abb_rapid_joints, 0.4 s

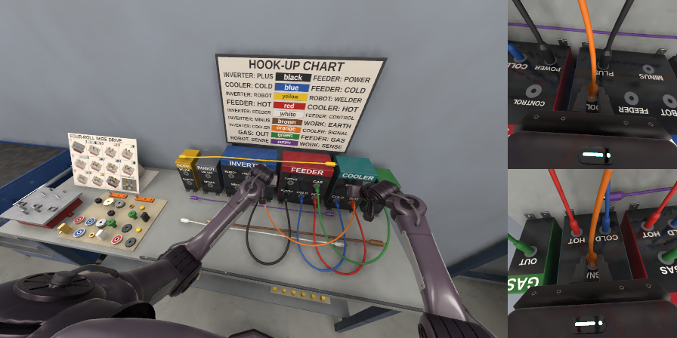R joints 37 18 -14 66 -36 -50 38, 737 -232 1037, 65 10 -75, -16 99 0, 18. L joints 26 8 -23 83 6 -72 26, 676 153 1037, 60 9 -79, -15 99 0, 18. Torso joints 889. Base. Camera 132 25 1608, 71 24 -66, 32 -95 0
T_ROB_R: MoveAbsJ [36.6,18.1,-13.6,66.3,-35.7,-49.9,38.0], vmax, fine, tool0;
T_ROB_R: g_MoveTo 17.6;
T_ROB_L: MoveAbsJ [26.3,8.1,-23.5,83.1,5.7,-71.9,26.0], vmax, fine, tool0;
T_ROB_L: g_MoveTo 17.6;
Set_torso [888.8];
Set_base [0.0,0.0,0.0];

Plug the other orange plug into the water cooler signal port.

T_ROB_R: MoveAbsJ [40.6,16.7,-15.3,59.5,-32.9,-47.4,35.5], vmax, fine, tool0;
T_ROB_R: g_MoveTo 0.0;
T_ROB_L: MoveAbsJ [29.4,6.9,-22.8,77.6,5.0,-69.5,25.7], vmax, fine, tool0;
T_ROB_L: g_MoveTo 0.0;
Set_base [-0.3,0.0,0.0];
